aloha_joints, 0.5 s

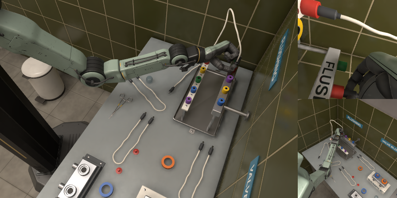R joints -3 34 71 0 -22 -67, 930 11 1073, 79 -52 -32, 60 76 24, 0, tips 17 44 126, 25 69 131, 8 54 76, -14 52 68. Torso joints 679. Base. Camera 520 -584 1770, 4 55 -83, 100 -7 0
[-0.047, 0.601, 1.241, -0.008, -0.390, -1.165, 0.00, 0.017, 0.044, 0.126, 0.025, 0.069, 0.131, 0.008, 0.054, 0.076, -0.014, 0.052, 0.068, 0.679, 0.000, 0.000, 0.000]

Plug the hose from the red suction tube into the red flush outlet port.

[-0.036, 0.595, 1.204, 0.018, -0.366, -1.197, 0.00, 0.027, 0.071, 0.110, 0.031, 0.038, 0.109, 0.008, 0.053, 0.077, -0.014, 0.052, 0.068, 0.678, 0.000, 0.000, 0.000]
